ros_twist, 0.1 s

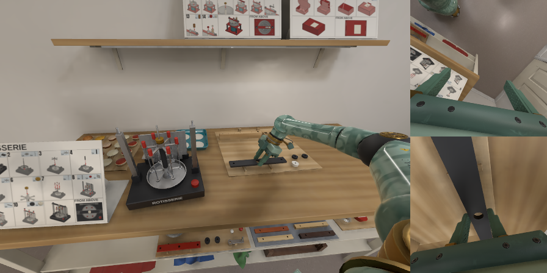R 480 -491 958, 11 32 -94, -95 32 0, 36. L 450 600 1245, 0 0 -100, -1 100 0, 110. Base. Head -25 34. Camera 133 -37 1438, 76 -35 -55, -42 -91 0

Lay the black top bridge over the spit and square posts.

right_twist: {linear: {x: -0.047, y: 0.140, z: 0.176}, angular: {x: 0.00, y: 0.00, z: 0.00}}
right_gripper: {position: 0.025}
left_twist: {linear: {x: 0.000, y: 0.000, z: 0.000}, angular: {x: 0.00, y: 0.00, z: 0.00}}
left_gripper: {position: 0.110}
cmd_vel: {linear: {x: 0.000, y: 0.000}, angular: {z: 0.00}}
head: {pan: 0.00, tilt: 0.00}
